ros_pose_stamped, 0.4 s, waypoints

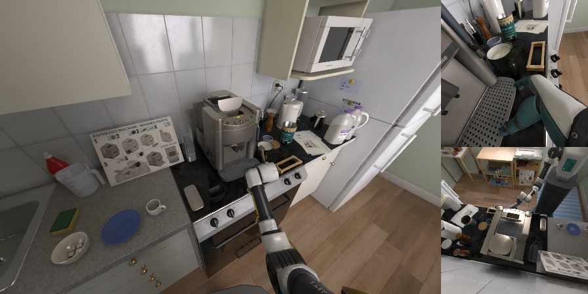R 630 -320 985, 64 38 -67, 31 -92 -23, 96, tips 15 -9 124, 24 102 125, 6 102 125, -10 40 66, -21 39 59. Base. Camera 88 -37 1576, 79 -14 -60, -18 -98 -1
pose: {position: {x: 0.6298, y: -0.3203, z: 0.9849}, orientation: {x: -0.908, y: -0.105, z: -0.370, w: 0.168}}
gripper: {position: 0.0960}
thumb: {thumb_x: 0.0148, thumb_y: -0.0091, thumb_z: 0.1239}
index: {index_x: 0.0236, index_y: 0.1021, index_z: 0.1255}
middle: {middle_x: 0.0064, middle_y: 0.1025, middle_z: 0.1253}
ring: {ring_x: -0.0098, ring_y: 0.0401, ring_z: 0.0663}
little: {little_x: -0.0212, little_y: 0.0393, little_z: 0.0593}
base: {forward: 0.0000, left: 0.0000, turn_left: 0.000}

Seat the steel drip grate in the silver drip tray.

pose: {position: {x: 0.6459, y: -0.3329, z: 0.9799}, orientation: {x: -0.896, y: -0.246, z: -0.356, w: 0.098}}
gripper: {position: 0.0957}
index: {index_x: 0.0237, index_y: 0.1024, index_z: 0.1250}
middle: {middle_x: 0.0065, middle_y: 0.1026, middle_z: 0.1248}
ring: {ring_x: -0.0099, ring_y: 0.0402, ring_z: 0.0663}
little: {little_x: -0.0210, little_y: 0.0392, little_z: 0.0594}
base: {forward: 0.0001, left: 0.0001, turn_left: 0.000}
